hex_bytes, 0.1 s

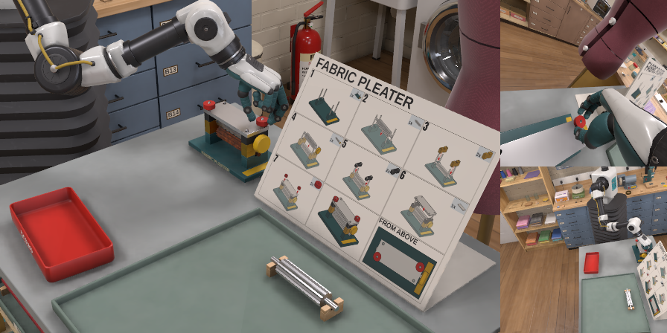R 21 670 1290, 0 100 0, 100 0 -10, 24, tips 16 28 124, 24 67 125, 6 66 125, -9 40 59, -22 40 54. Base. Camera 786, 0 52 85, 100 0 0

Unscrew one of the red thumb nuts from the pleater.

8087FA7F8800809AA1B248018258007FF7D37FE8007DF7FE8007F282780C7F2835800800800
